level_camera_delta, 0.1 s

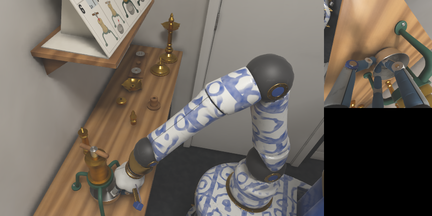R -101 736 383, -36 93 7, -91 -37 16, 1, tips 0 -13 146, 5 2 146, -7 3 146. Base. Camera 773, 3 69 72, 100 -5 0

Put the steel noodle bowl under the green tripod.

R488505503499500499499t500507497i489494493m511496493
